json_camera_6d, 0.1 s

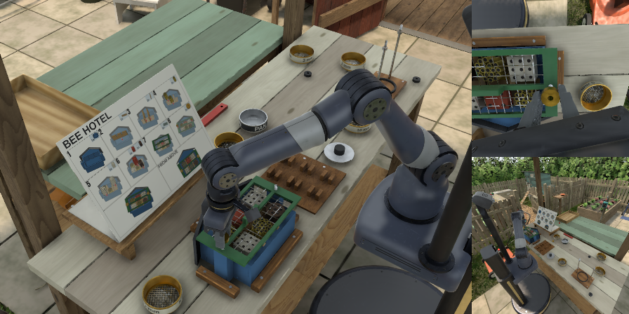R -30 189 1241, 0 74 67, -34 63 -69, 29. Base. Camera 1139, 0 -74 -67
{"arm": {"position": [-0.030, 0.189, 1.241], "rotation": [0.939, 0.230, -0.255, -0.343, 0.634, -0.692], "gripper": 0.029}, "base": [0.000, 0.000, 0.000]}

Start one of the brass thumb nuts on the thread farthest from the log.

{"arm": {"position": [-0.030, 0.191, 1.242], "rotation": [0.939, 0.231, -0.255, -0.344, 0.633, -0.693], "gripper": 0.023}, "base": [0.000, 0.000, 0.000]}
